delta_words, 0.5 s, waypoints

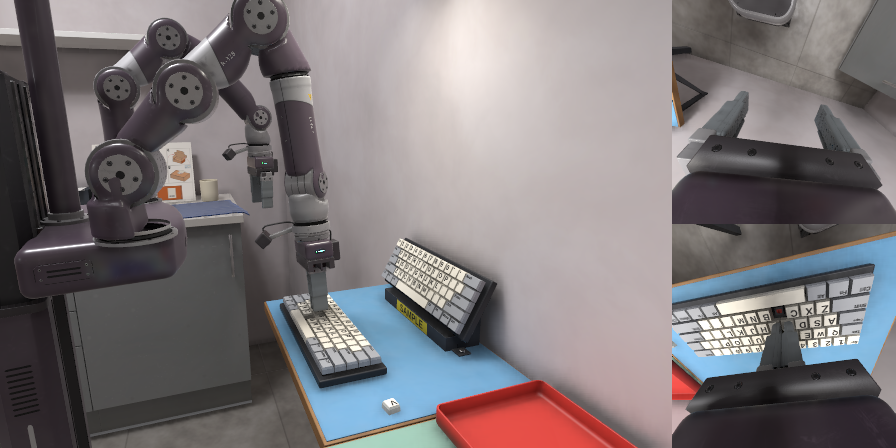R -37 318 736, 8 99 -7, -31 9 95, 4. L -209 194 1156, 0 100 0, -44 0 90, 94. Base. Camera 369, 0 22 98, 100 2 0

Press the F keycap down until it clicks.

R left 2 down 1 away 3 tipaway 4 tipleft 5 open 3 L up 2 tipaway 0 B500500500
